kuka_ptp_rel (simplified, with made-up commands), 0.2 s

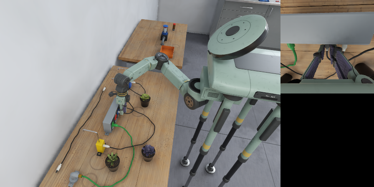R joints 48 101 -80 112 -75 91 67, 669 92 62, 1 7 -100, -2 -100 -7, 15. Torso joints 618. Base. Camera 394 865 975, 15 -72 -68, -97 -22 2

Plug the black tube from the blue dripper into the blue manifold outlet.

PTP_REL {A1 0.22, A2 1.37, A3 1.81, A4 -0.60, A5 1.98, A6 1.22, A7 0.44}
GRIP(28.4)
SET_base({forward -0.3, left -0.1, turn_left -0.01})
